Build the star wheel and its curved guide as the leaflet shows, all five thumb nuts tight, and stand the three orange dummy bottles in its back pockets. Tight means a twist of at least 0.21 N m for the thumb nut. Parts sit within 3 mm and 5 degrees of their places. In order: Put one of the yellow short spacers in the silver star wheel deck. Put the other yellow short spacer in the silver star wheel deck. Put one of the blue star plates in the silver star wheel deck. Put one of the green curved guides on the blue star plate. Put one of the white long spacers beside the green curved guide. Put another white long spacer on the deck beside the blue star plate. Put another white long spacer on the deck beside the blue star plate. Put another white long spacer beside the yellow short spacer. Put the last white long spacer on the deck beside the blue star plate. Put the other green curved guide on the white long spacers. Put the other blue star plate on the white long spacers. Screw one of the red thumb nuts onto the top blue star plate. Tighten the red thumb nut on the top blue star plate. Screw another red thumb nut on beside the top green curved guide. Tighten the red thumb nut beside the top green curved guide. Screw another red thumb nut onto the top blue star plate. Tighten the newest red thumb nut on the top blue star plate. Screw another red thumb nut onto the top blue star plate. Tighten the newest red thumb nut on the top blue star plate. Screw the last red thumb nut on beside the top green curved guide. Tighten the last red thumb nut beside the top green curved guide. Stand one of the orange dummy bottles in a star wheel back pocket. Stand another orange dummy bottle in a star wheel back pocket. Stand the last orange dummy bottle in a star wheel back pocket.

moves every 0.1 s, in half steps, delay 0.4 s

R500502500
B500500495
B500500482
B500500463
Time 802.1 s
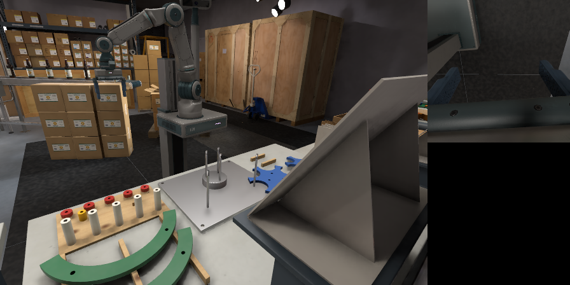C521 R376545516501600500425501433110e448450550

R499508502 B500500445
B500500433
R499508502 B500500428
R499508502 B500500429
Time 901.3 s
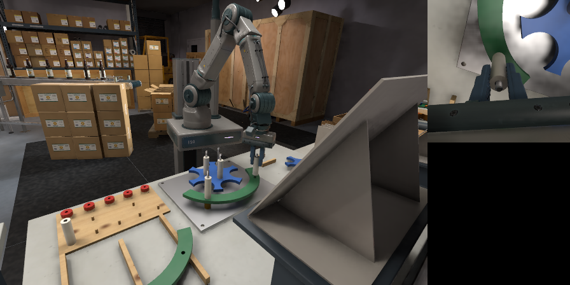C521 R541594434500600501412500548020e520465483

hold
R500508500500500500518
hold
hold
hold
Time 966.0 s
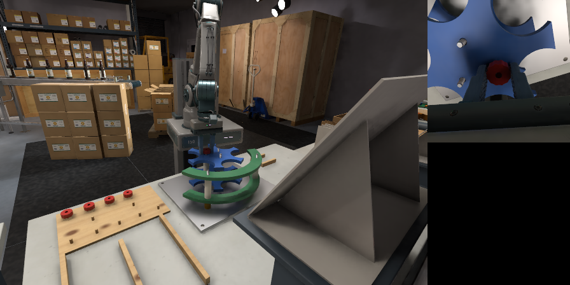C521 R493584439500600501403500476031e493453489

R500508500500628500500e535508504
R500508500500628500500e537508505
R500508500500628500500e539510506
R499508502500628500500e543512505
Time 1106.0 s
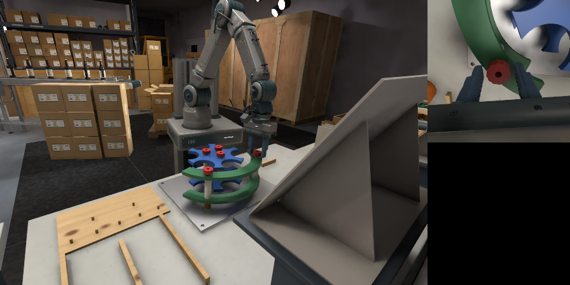C521 R541583434500600501420499561043e513460486

R500506500500382500500
R500508500500380500500
R500508500500380500500
R498508499500380500500
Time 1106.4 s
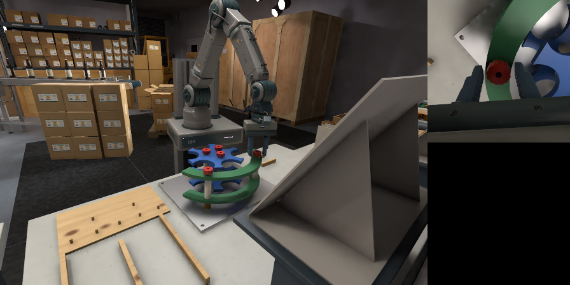C521 R541583434500600501402500481043e508459483

R500508500500382500500
R500508500500382500500
R500508500500382500500
R500508500500380500500
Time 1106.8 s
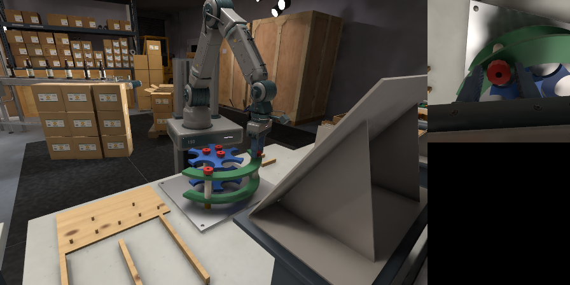C521 R541583434500600501448501414043e502459479

R500508500500380500500
R500508500500380500500
R500510500500382500500
R500510500500382500500
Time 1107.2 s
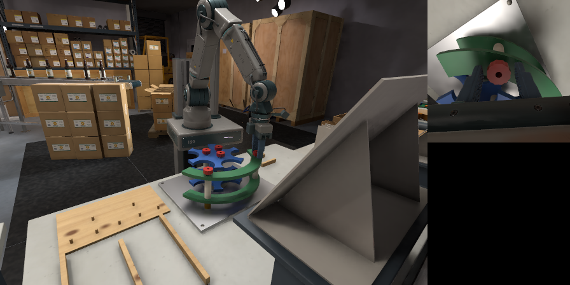C521 R541583434500600501529501404043e497460475

R498508499500380500500
R498508499501380498500
R500508500501380498500
R500510500500382500500
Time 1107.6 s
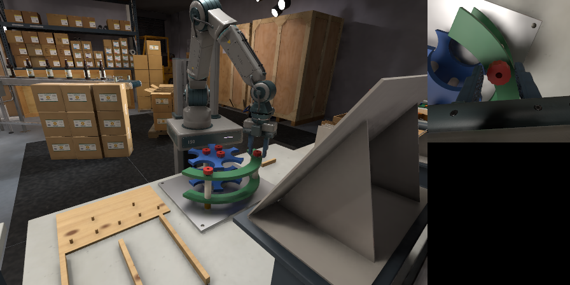C521 R541583434500600501590501457043e491462470

R500508500500388500460
R500508500500426500460
R498508499500476500469
R498508499500542500500
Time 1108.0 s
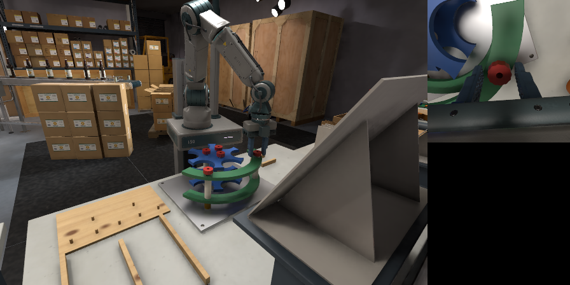C521 R541583434500600502592499539043e483465465

R498508499500594500500
R500508500500624500500
R500508500500630500500
R498508499500630500500
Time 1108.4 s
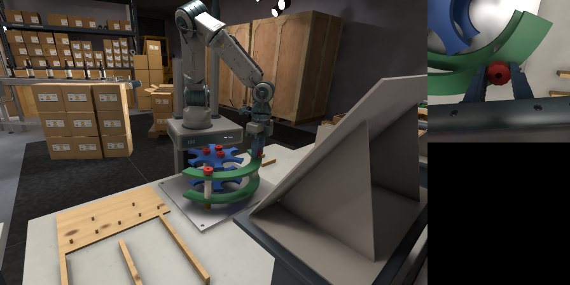C521 R541583434500600501570499572031e479468461

R498508499500628500500
R498506499500628500500
R498506499500628500500
R498506499500628500500
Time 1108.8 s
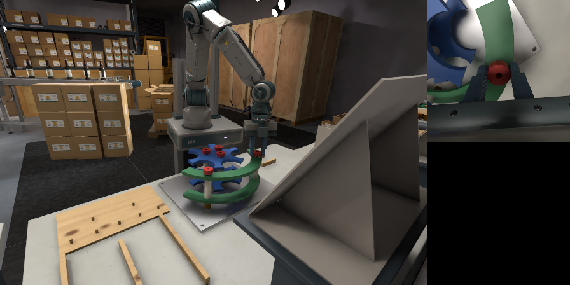C521 R541583434500600501600500496031e486464466

R498506499500628500500
R498506499500628500500
R498506499502628501500
R498506499502630501500
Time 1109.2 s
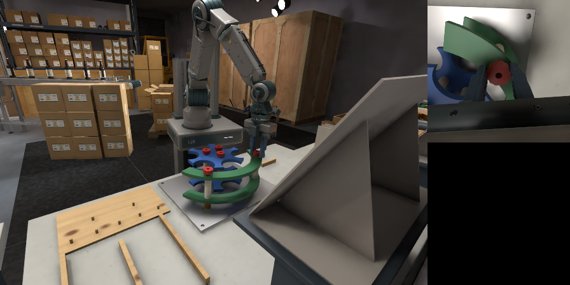C521 R541583434501600501560501420031e493461472

R497506501502628501500
R499506502502628501500
R499506502502628501500
R499506502502628501500
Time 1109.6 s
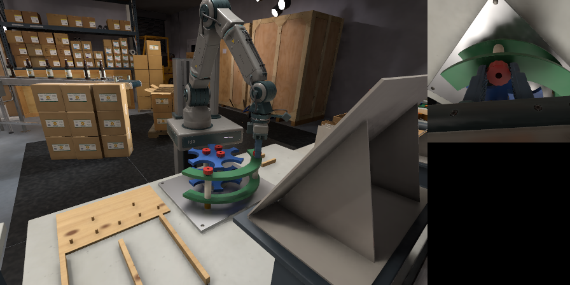C521 R541583434501600501474501403031e499460476

R499506502502628501500
R499506502502628501500
R499506502502628501500
R499506502500628500500
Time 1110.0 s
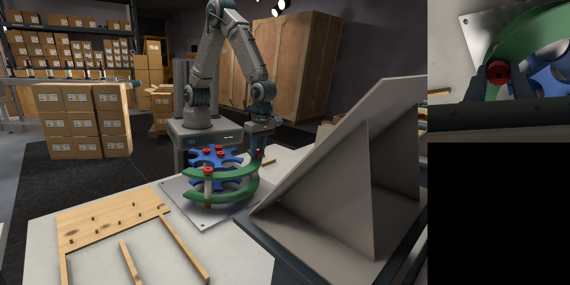C521 R541583434500600501408501460031e505459481

R499506502500628500500
R499506502502628501500
R499506502502628501500
R499506502502628501500
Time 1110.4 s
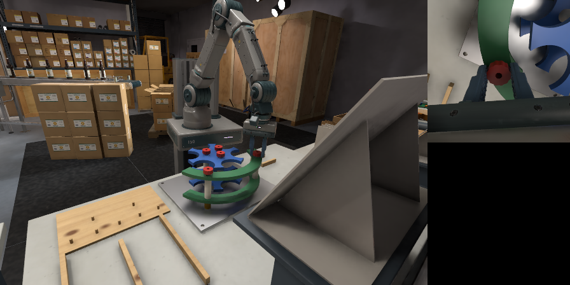C521 R541583434500600501412499547031e511460484

R499506502502620501500
R499506502502578501500
R499506502500532500500
hold
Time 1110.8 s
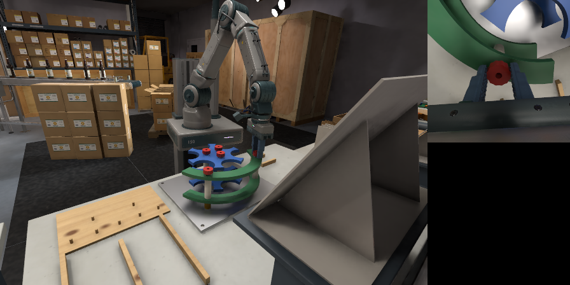C521 R540583434500600501481499598031e517460488

hold
R499506502502496501515
R499506502502488501513
R500506500500446500500
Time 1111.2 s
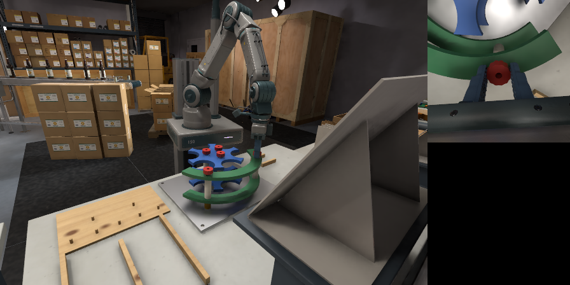C521 R540583434501600501527499596030e521461491

R501508498498402499500
R501508498498378499500
R500508500500374500500
R500506500500374500500
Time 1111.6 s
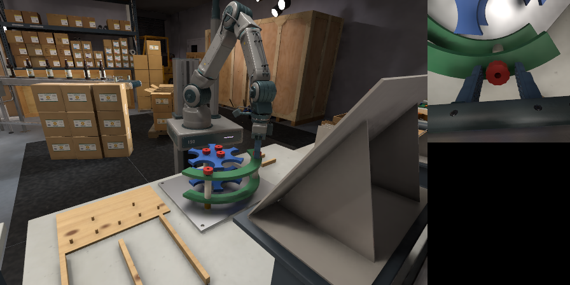C521 R541583434500600502521498598043e521461491

R498508499500372500500
R498508499500372500500
R500508500500372500500
R500508500501374498500
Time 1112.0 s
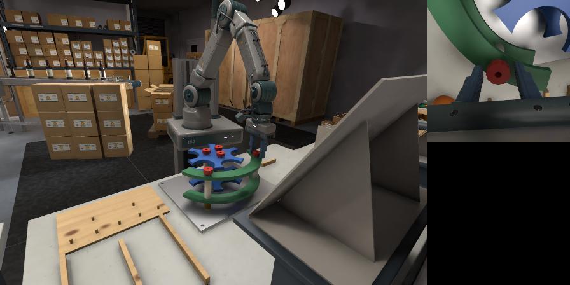C521 R541583434500600501442499581043e515460488

R500508500501374498500
R498508499500374500500
R500508500498372499500
R500508500498372499500
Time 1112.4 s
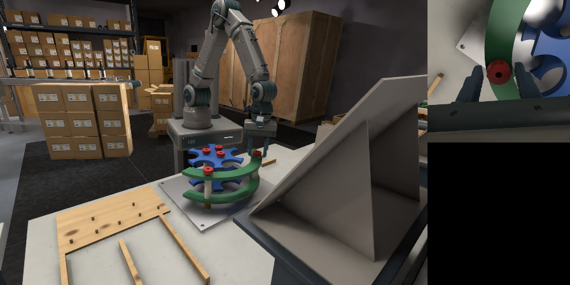C521 R541583434500600501400500505043e509459484

R500508500500374500500
R500508500500374500500
R500508500500374500500
R498508499500372500500
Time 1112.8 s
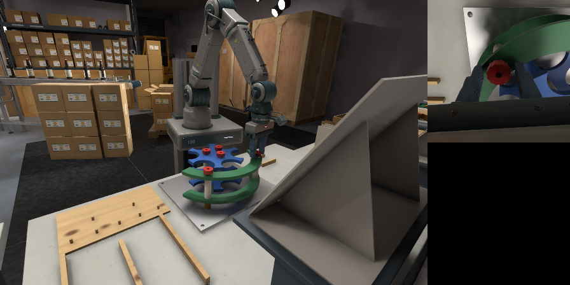C521 R541583434500600501433501426043e504459480

R498508499500372500500
R500508500500374500500
R500508500500374500500
R500508500500372500500
